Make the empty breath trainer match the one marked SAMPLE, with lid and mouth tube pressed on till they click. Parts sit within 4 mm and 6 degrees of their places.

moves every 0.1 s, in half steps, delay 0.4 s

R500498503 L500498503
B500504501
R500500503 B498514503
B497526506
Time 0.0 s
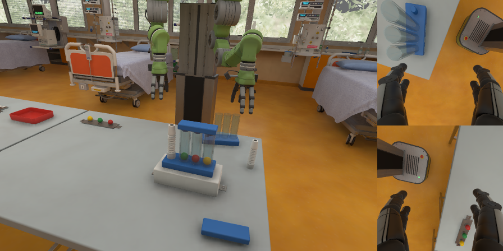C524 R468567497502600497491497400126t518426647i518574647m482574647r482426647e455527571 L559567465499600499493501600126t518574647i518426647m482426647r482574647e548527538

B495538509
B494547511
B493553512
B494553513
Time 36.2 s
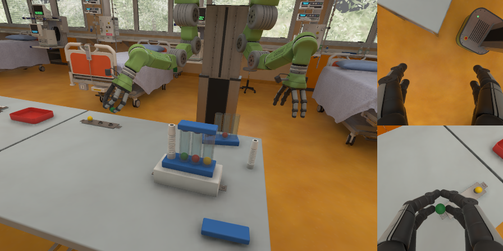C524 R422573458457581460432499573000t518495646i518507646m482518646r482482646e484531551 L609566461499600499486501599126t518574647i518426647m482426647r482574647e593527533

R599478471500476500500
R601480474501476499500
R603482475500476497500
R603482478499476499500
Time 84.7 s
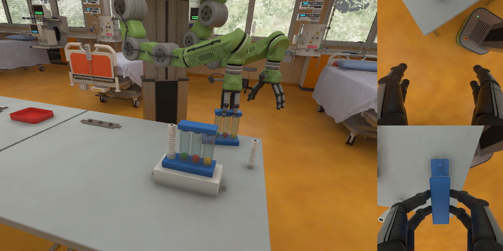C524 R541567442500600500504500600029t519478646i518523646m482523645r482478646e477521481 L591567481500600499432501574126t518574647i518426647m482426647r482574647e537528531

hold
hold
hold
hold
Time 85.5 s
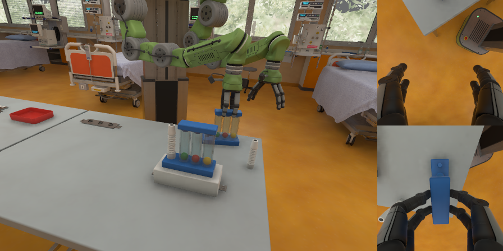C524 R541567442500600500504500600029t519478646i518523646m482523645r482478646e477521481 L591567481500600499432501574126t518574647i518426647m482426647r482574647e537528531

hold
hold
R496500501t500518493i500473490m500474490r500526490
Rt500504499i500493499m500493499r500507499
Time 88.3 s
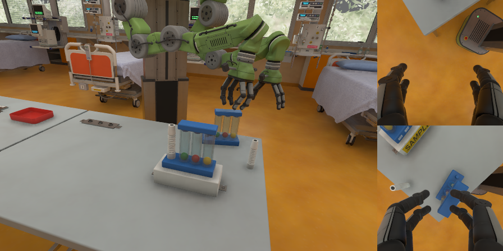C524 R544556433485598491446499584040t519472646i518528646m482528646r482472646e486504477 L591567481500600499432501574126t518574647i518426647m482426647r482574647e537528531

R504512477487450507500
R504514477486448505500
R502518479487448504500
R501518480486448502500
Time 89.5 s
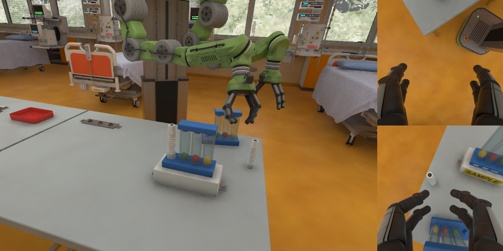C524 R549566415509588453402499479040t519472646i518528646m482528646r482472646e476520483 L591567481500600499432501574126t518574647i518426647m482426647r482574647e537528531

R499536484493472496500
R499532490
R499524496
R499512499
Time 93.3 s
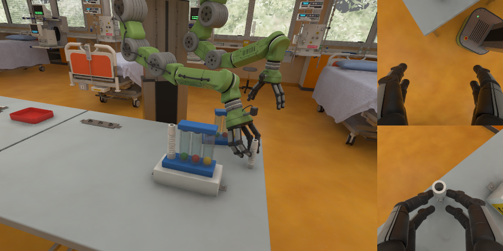C524 R555588403533582453418500443020t519482646i518518647m482518646r482482646e472530479 L591567481500600499432501574126t518574647i518426647m482426647r482574647e537528531

Rm500496500r500504500
Rm500496500r500504500
Rm500496500r500504500
Rm500496500r500504500
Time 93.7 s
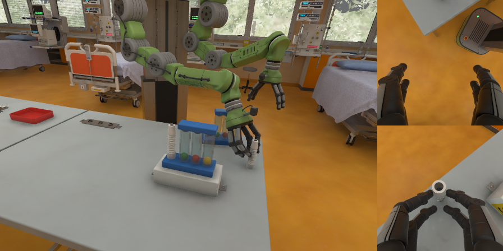C524 R555588403533582453418500443022t519481646i518519647m482513646r482487646e472530479 L591567481500600499432501574126t518574647i518426647m482426647r482574647e537528531

Rm500496500r500504500
Rm500496500r500505500
Rt500510497i500486495m500487494r500513494
Rt500502500i500499500m500498500r500502500
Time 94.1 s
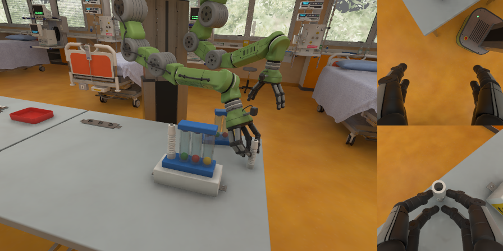C524 R555588403533582453418500443022t519481646i518519646m482509646r482491646e472530479 L591567481500600499432501574126t518574647i518426647m482426647r482574647e537528531

Rt500503499i500496499m500494497r500507497
Rt500513495i500481492m500479489r500521489
Rt500523489i500467482m500466477r500534477
Rt500526487i500464479m500463473r500537473
Rt500526486i500464479m500463473r500537473
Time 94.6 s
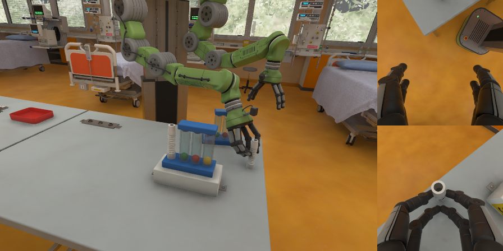C524 R555588403533582453418500443018t519483646i518517646m482506647r482494647e472530479 L591567481500600499432501574126t518574647i518426647m482426647r482574647e537528531

hold
Rt500525487
hold
R494492500
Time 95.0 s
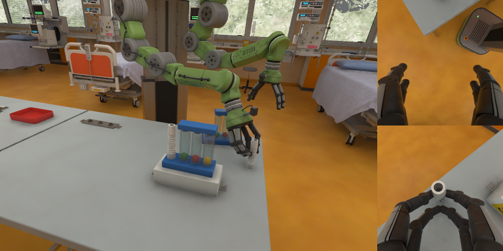C524 R555588403533582453418500443015t519484646i518515645m482505646r482495646e472530479 L591567481500600499432501574126t518574647i518426647m482426647r482574647e537528531

R487480501
R469468502500502500500
R440462504
R418458509
R402460515501500501500
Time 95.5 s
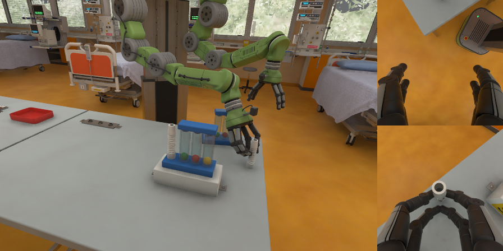C524 R554587402533582453418500443015t519485645i518516645m482505646r482495646e471530479 L591567481500600499432501574126t518574647i518426647m482426647r482574647e537528531

R397464525501498501500
R398468535501494501500e429514550 Le501498499
R404472549500492503500
R410476562500490503500
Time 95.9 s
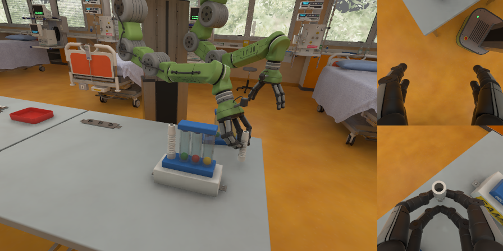C524 R544579403533581452417501444015t519485645i518516645m482505646r482495646e463531483 L591567481500600499432501574126t518574647i518426647m482426647r482574647e537528531

R425482578501486501500
R443488591501480501500
R467498599501474501500
R494506602501468501500
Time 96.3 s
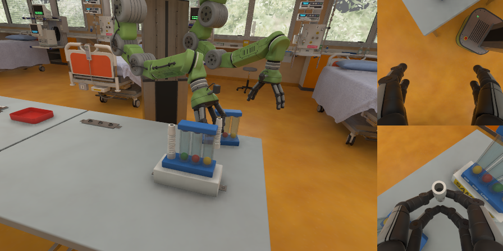C524 R520572412535582454420500440015t519485645i518516645m482505646r482495646e443533498 L591567481500600499432501574126t518574647i518426647m482426647r482574647e537528531

R518516590501468501500
R536524568501474501500
R538524544500480500500
R532520522501488499500
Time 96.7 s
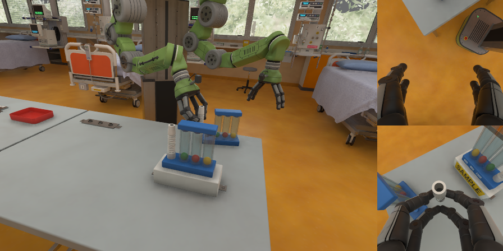C524 R510570432542582460431500427015t519485645i518516645m482505646r482495646e430533511 L591566481500600499432501574126t518574647i518426647m482426647r482574647e537528531

R519512509501494499500
R508504503
hold
hold
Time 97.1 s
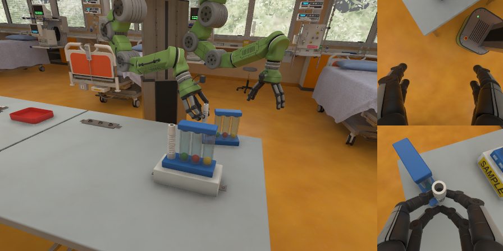C524 R517573444547582467444499417015t519485645i518516645m482505646r482495646e428534512 L591566481500600499432501574126t518574647i518426647m482426647r482574647e537528531

hold
hold
hold
hold
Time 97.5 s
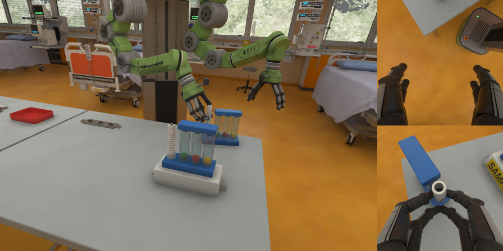C524 R519575445548582469446500416015t519485645i518516645m482505646r482495646e429534511 L591566481500600499432501574126t518574647i518426647m482426647r482574647e537528531

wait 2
R498502504
R498506504
R498510504e500514500 Le500498500
R500510503
R499510501
R499510501
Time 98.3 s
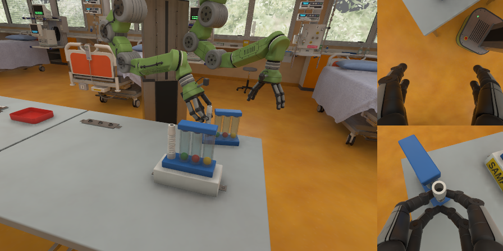C524 R519576445548582469446500416015t519485645i518516645m482505646r482495646e429535511 L591567481500600499432501574126t518574647i518426647m482426647r482574647e537528531

R499510501
R499510501
R499510501
R499510501
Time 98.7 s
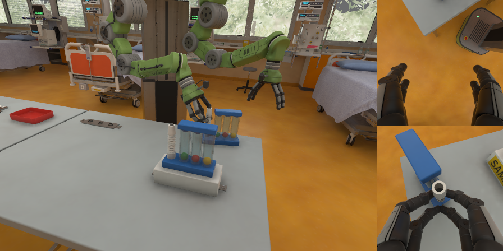C524 R519578445548582469446500416015t519485645i518516645m482505646r482495646e429537511 L591567481500600499432501574126t518574647i518426647m482426647r482574647e537528531

R499510501
R499510501
R499510501
R497512503
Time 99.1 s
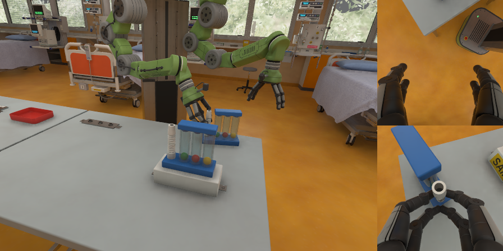C524 R519581445548582469446500416015t519485645i518516645m482505646r482495646e428537512 L591567481500600499432501574126t518574647i518426647m482426647r482574647e537528531

R497516503
R497520503
R497526503
R497528503
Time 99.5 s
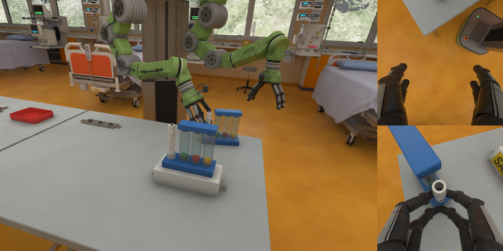C524 R520582445549582469446500416015t519485645i518516645m482505646r482495646e428538512 L591566481500600499432501574126t518574647i518426647m482426647r482574647e537528531

R497532503
R497536503
R501500499500500500500
R500500497501500501500
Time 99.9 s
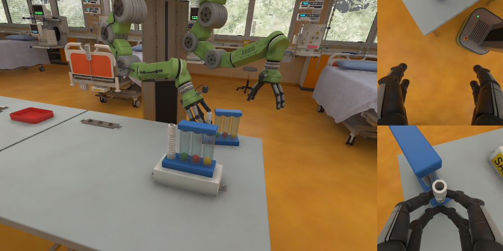C524 R520583445550581468446500416015t519485645i518516645m482505646r482495646e428538512 L591566481500600499432501574126t518574647i518426647m482426647r482574647e537528531

hold
hold
hold
hold
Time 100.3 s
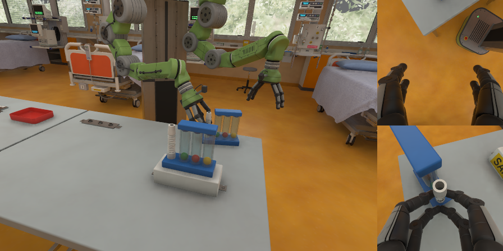C524 R520583445551580467446500416015t519485645i518516645m482505646r482495646e427539512 L591566481500600499432501574126t518574647i518426647m482426647r482574647e537528531

hold
hold
hold
hold
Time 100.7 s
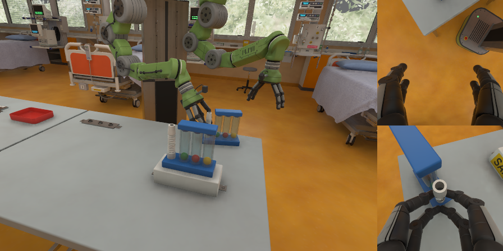C524 R520583445550580467446500416015t519485645i518516645m482505646r482495646e428539512 L591566481500600499432501574126t518574647i518426647m482426647r482574647e537528531

hold
hold
hold
R500500500500500500500
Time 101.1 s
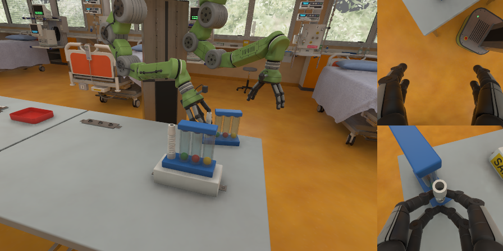C524 R520583445550580467446500416015t519485645i518516645m482505646r482495646e428539512 L591566481500600499432501574126t518574647i518426647m482426647r482574647e537528531

hold
hold
hold
hold
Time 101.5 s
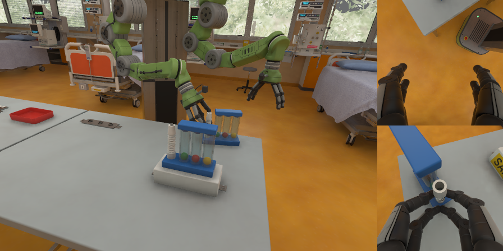C524 R520583445550580467446500416015t519485645i518516645m482505646r482495646e428539512 L591566481500600499432501574126t518574647i518426647m482426647r482574647e537528531

hold
Rm500464473r500536473
Rm500465473r500535473
Rt500520490i500470485m500471480r500529480
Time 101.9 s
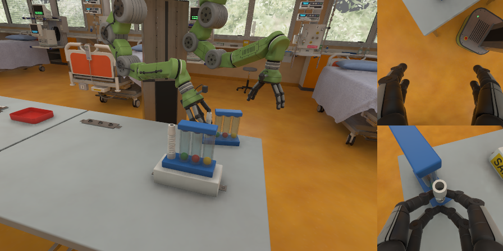C524 R520583445550580467446500416015t519485645i518516645m482505646r482495646e428539512 L591566481500600499432501574126t518574647i518426647m482426647r482574647e537528531

Rt500508497i500488496m500490494r500510494
R500504500t500499500i500500501m500504500r500496500
Rt500499500i500501500m500505500r500495500
R500504500501500501500t500499500i500501500m500505501r500495501
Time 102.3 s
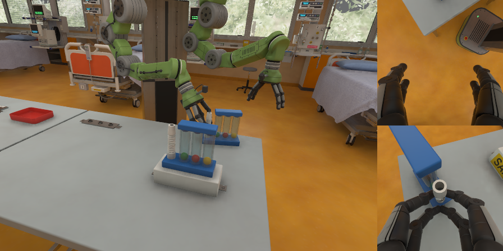C524 R520583445550580467446500416015t519485645i518516645m482505646r482495646e428539512 L591566481500600499432501574126t518574647i518426647m482426647r482574647e537528531

Rt500498500i500502500
Rt500495500i500505500m500506500r500494500
Rt500487500i500512500m500516500r500484500
Rt500484501i500516500m500522500r500478500
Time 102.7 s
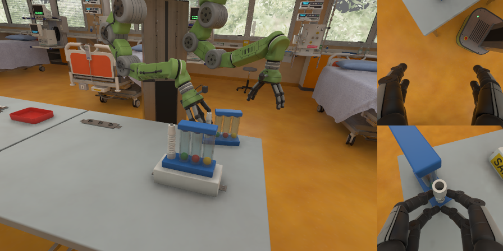C524 R520583445550580467446500416019t519483645i518518646m482508646r482491646e428539512 L591566481500600499432501574126t518574647i518426647m482426647r482574647e537528531

Rm500519501
Rt500495500i500505500m500511500
Rt500501500i500500501m500504500
Re500506500
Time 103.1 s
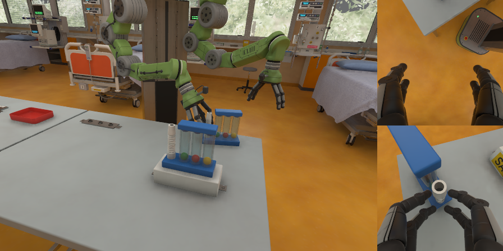C524 R520583445550581468446500416037t519473646i518526646m482519646r482480646e428539512 L591567481500600499432501574126t518574647i518426647m482426647r482574647e537528531

Ri500499500
R497496503m500499500
R494490505
R488482508
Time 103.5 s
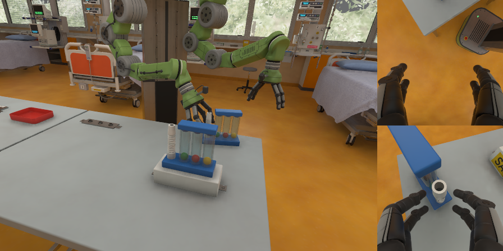C524 R520583445550581468446500416051t519467646i518534647m482534647r482467646e428539512 L591567481500600499432501574126t518574647i518426647m482426647r482574647e537528531

R478468515
R470452520
R461440526
R457428530
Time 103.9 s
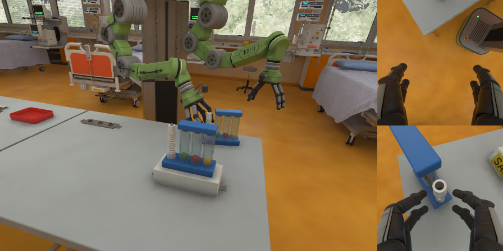C524 R519582445550581468446500416050t519467646i518533646m482533647r482467646e428539512 L591567481500600499432501574126t518574647i518426647m482426647r482574647e537528531

R457430530
R461440526
R471454519
R481470512
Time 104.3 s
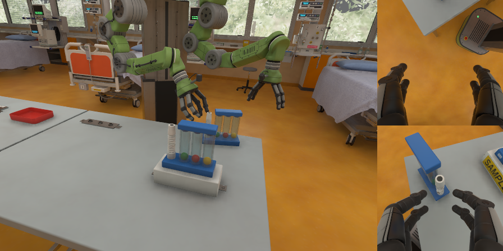C524 R512571450550580468446500416050t519467646i518533646m482533647r482467646e423536516 L591567481500600499432501574126t518574647i518426647m482426647r482574647e537528531

R490486507
hold
hold
hold
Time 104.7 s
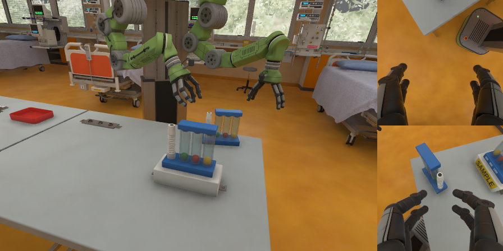C524 R505559455550580468446500416050t519467646i518533646m482533647r482467646e417534521 L591566481500600499432501574126t518574647i518426647m482426647r482574647e537528531

hold
R499498501
hold
hold
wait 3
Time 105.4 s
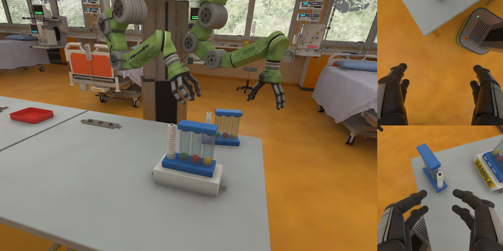C524 R504558455550581468446500416050t519467646i518533646m482533647r482467646e417534521 L591566481500600499432501574126t518574647i518426647m482426647r482574647e537528531

R501500501
hold
hold
R499500501
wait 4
